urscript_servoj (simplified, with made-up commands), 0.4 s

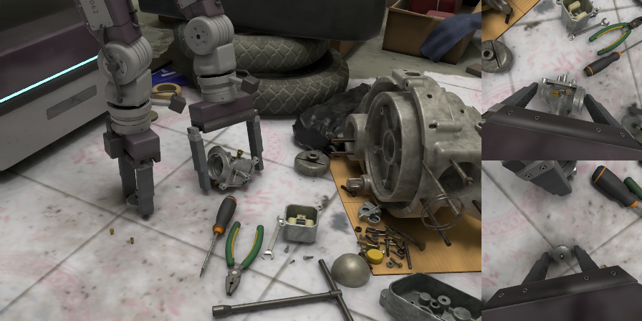R joints -12 84 76 0 19 -51, 455 -104 16, 0 0 -100, 89 -45 0, 58. L joints -14 92 56 12 16 158, 564 44 21, 27 -13 -96, -43 -90 0, 110. Torso joints 41. Camera 986 -717 598, -40 75 -53, 87 49 3
right: servoj([-0.2073, 1.4689, 1.3338, -0.0011, 0.3341, -0.8984])
right: rq_move(120)
left: servoj([-0.2511, 1.6011, 0.9764, 0.2044, 0.2723, 2.7596])
left: rq_move(0)
set_torso([0.041])

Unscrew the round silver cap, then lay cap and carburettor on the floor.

right: servoj([-0.2075, 1.3172, 1.4765, -0.0012, 0.3426, -0.8980])
left: servoj([-0.2469, 1.4037, 1.2507, 0.2873, 0.1973, 2.6705])
